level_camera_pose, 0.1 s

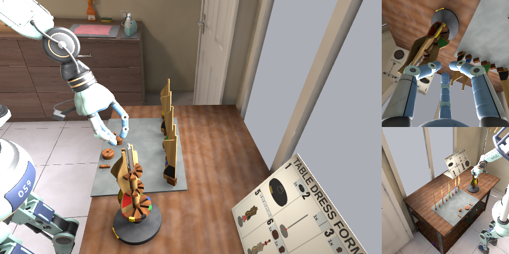R -177 422 490, 40 91 -14, 12 10 99, 20, tips 0 -18 147, 15 9 146, -16 9 147. Base. Camera 717, 4 61 79, 100 -7 0
R456605373540591486512510599020t500500500i500500500m500500500 B500500500

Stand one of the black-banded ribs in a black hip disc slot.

R461612383540590484524506597020
